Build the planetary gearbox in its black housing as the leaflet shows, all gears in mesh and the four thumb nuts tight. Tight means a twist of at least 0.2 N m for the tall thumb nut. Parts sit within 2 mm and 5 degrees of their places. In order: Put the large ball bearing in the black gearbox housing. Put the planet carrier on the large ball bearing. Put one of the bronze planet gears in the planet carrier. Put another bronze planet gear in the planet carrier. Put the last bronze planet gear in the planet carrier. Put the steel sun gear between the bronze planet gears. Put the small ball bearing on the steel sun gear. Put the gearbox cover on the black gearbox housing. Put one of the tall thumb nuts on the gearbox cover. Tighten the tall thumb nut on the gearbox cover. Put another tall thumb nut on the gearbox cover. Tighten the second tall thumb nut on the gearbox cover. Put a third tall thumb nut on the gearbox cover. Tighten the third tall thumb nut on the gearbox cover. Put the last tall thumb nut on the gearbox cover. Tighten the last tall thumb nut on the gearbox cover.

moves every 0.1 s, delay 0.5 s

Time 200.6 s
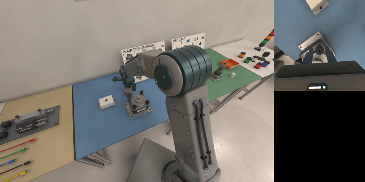C550 R486647356500600500491500600038e524539294 E526550

R501500500500436500500
R500500500500436500500
R500500500499436500500
R500500500499436500500
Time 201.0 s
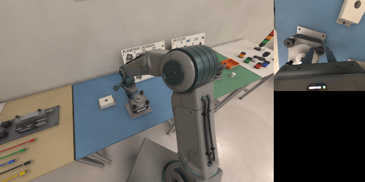C550 R485647356500600500417500555038e530540298 E526550

R500500500500436500500e519509512
R500500500500436500500
R501500500500436499500
R500500500500436499500
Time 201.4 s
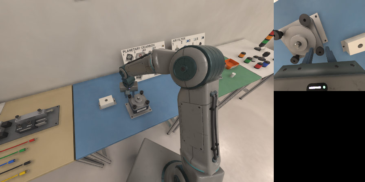C550 R486647356500600500402500480038e535541301 E526550

R500500499500436500500
R500501500499436500500e520514515
R500500500500436500500
R499500500500436500500
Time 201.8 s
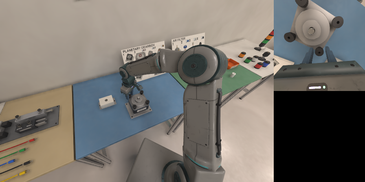C550 R486647356500600500454500411038e542544306 E526550

R500500500500436500500
R500500500500436499500e517520515
R500500500500436499500
R500500500500436500500
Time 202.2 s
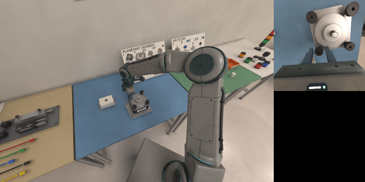C550 R486647356500600500541500409038e549548310 E526550

R500501500499436500500
R500501500499436500500
R500500500500436499500e511522512
R500500500500450500500
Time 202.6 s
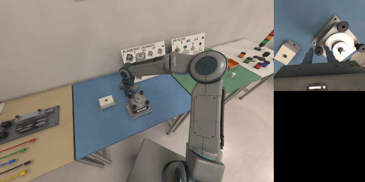C550 R486647356500600500597500475038e557555316 E526550

R500500500500473500500
hold
hold
hold
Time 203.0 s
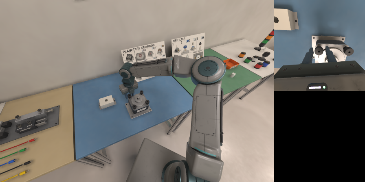C550 R485647356500600500580500560038e562563321 E526550

R501500500500501500462
hold
hold
hold
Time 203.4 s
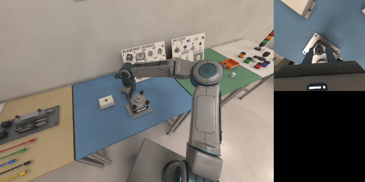C550 R485647356500600500545500590038e564568323 E526550

R500500500500504500500
R500500500500525500500
R500500500500548500500
R500500500500561500500
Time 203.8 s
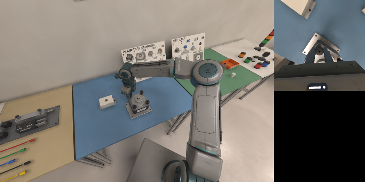C550 R486647356500600500545500589025e565568323 E526550

R501500500500563500500e489481489
R501500500501564500500
R501500500501564500500
R501500500501564500500
R501500500500564500500e486484487
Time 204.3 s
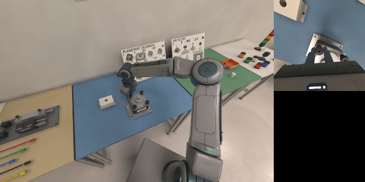C550 R485647356500600500571500570025e562565322 E526550

R502500500500565500500
R502500500501565500500
R502500499501564500500
R502500499501564500500
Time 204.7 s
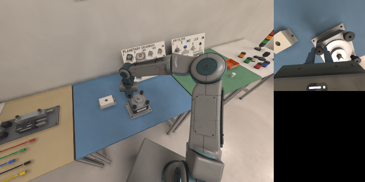C550 R485647356500600500599500489025e557557317 E526550

R502500499500564500500
R502500499500564500500e484489489
R503500499500564499500
R503500499500564499500
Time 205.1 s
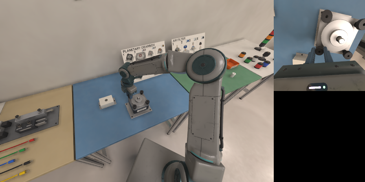C550 R485647356500600500553500415025e551550312 E526550

R503500498500564500500
R503500498500564500500
R502500498500564500500
R502500498499564500500
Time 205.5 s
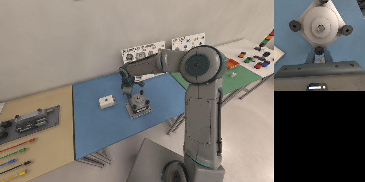C550 R485647357499600500467500406025e544545306 E526550

R502500498499564500500
R502500498500565500500
R502500498500565500500e487497491
R502500498500564500500
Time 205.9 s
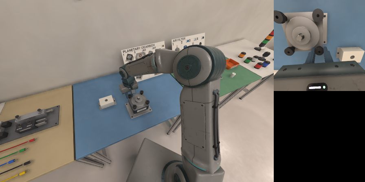C550 R485647357499600501406500466025e536541302 E526550

R502500498500564500500
R502500498500564500500
R502500498500564500500
R502500498500564500500
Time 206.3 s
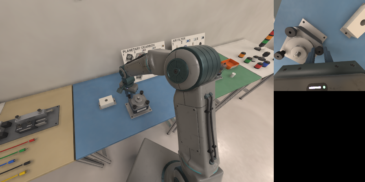C550 R485647357500600500415500553025e529539298 E526550

R502500499500564500500
R502500499500560499500
R502500499500539499500
R502500499500516499500
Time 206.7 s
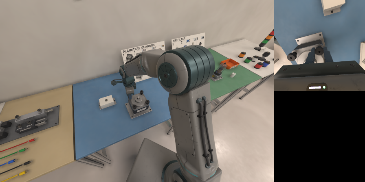C550 R485647357500600500488500599025e524539294 E526550

hold
hold
R502500499500500499512
hold
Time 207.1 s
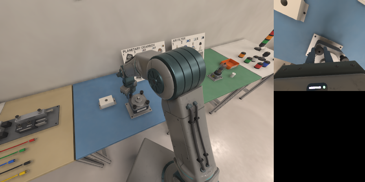C550 R485647357500600500575500567025e517539290 E526550

hold
R500500499500499500500
R500500500500495500500
R500500500500475500500
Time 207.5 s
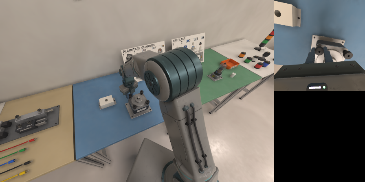C550 R485647357500600500579500562025e516539290 E526550

R500500500500452500500
R500500500499439500500
R500499500499436500500
R500500500500436500500
